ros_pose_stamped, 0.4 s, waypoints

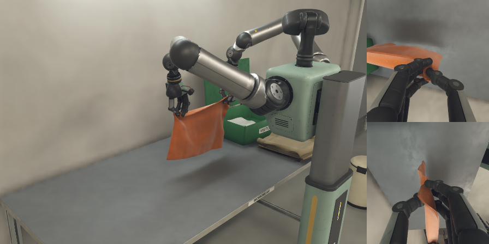R 461 -56 308, 0 15 -99, -100 2 0, 0, tips 0 -4 142, 23 2 143, 0 14 148, -23 2 144. L 465 281 319, 1 -20 -98, 0 98 -20, 0, tips 0 4 142, 23 0 143, 0 -14 148, -23 -2 144. Base. Camera -589 1351 814, 65 -68 -34, -72 -70 2
right_pose: {position: {x: 0.4608, y: -0.0558, z: 0.3075}, orientation: {x: -0.698, y: 0.712, z: 0.054, w: 0.052}}
right_gripper: {position: 0.0000}
right_thumb: {thumb_x: 0.0000, thumb_y: -0.0040, thumb_z: 0.1425}
right_index: {index_x: 0.0230, index_y: 0.0024, index_z: 0.1433}
right_middle: {middle_x: 0.0000, middle_y: 0.0136, middle_z: 0.1476}
right_ring: {ring_x: -0.0230, ring_y: 0.0017, ring_z: 0.1442}
left_pose: {position: {x: 0.4647, y: 0.2809, z: 0.3191}, orientation: {x: 0.001, y: 0.995, z: -0.102, w: 0.004}}
left_gripper: {position: 0.0003}
left_thumb: {thumb_x: 0.0000, thumb_y: 0.0040, thumb_z: 0.1421}
left_index: {index_x: 0.0230, index_y: -0.0001, index_z: 0.1434}
left_middle: {middle_x: 0.0000, middle_y: -0.0140, middle_z: 0.1480}
left_ring: {ring_x: -0.0230, ring_y: -0.0018, ring_z: 0.1436}
base: {forward: 0.0000, left: 0.0000, turn_left: 0.000}

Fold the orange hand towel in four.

right_pose: {position: {x: 0.4607, y: -0.0560, z: 0.3074}, orientation: {x: -0.698, y: 0.712, z: 0.055, w: 0.052}}
right_thumb: {thumb_x: 0.0000, thumb_y: 0.0043, thumb_z: 0.1379}
right_index: {index_x: 0.0230, index_y: 0.0027, index_z: 0.1436}
right_middle: {middle_x: 0.0000, middle_y: 0.0016, middle_z: 0.1431}
right_ring: {ring_x: -0.0230, ring_y: 0.0004, ring_z: 0.1436}
left_pose: {position: {x: 0.4647, y: 0.2812, z: 0.3192}, orientation: {x: 0.001, y: 0.995, z: -0.102, w: 0.004}}
left_gripper: {position: 0.0000}
left_thumb: {thumb_x: 0.0000, thumb_y: -0.0066, thumb_z: 0.1361}
left_index: {index_x: 0.0230, index_y: -0.0001, index_z: 0.1432}
left_middle: {middle_x: 0.0000, middle_y: 0.0016, middle_z: 0.1422}
left_ring: {ring_x: -0.0230, ring_y: 0.0007, ring_z: 0.1424}
base: {forward: -0.0001, left: 0.0000, turn_left: 0.000}
